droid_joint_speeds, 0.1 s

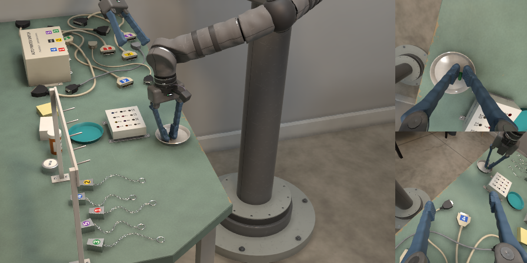R joints 26 72 -34 113 134 -68 110, 453 -241 147, 14 77 -62, 92 13 38, 124. L joints 86 7 -111 57 117 -87 -36, 649 76 20, 5 13 -99, 92 -39 0, 7. Camera 1866 1102 1128, -66 -50 -57, -62 79 3

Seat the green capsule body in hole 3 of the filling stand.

[0.00, -0.01, 0.00, 0.00, 0.00, -0.01, 0.00, 0.00, 0.28, 0.43, -0.01, 1.10, -0.82, 0.50, 0.05, 0.94]
